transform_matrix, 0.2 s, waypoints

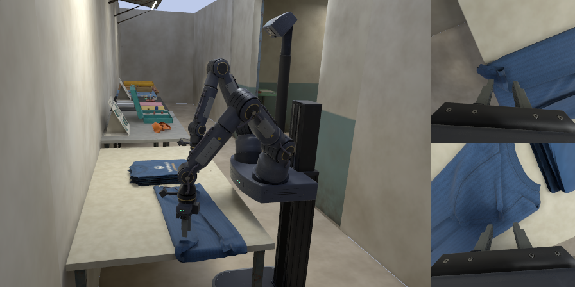R 344 -128 124, 0 0 -100, -43 -90 0, 40. L 466 346 68, 0 0 -100, -40 -91 0, 37. Base. Camera 650 1474 706, -24 -94 -26, -97 23 4
right matrix: 0.901 -0.434 0.001 0.344 -0.434 -0.901 0.004 -0.128 -0.001 -0.004 -1.000 0.124; gripper: 0.040
left matrix: 0.915 -0.404 -0.001 0.466 -0.404 -0.915 0.000 0.346 -0.001 0.000 -1.000 0.068; gripper: 0.037
base: 0.000 0.000 0.000

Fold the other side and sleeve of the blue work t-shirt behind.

left matrix: 0.955 -0.298 -0.002 0.471 -0.298 -0.955 0.000 0.348 -0.001 0.001 -1.000 0.064
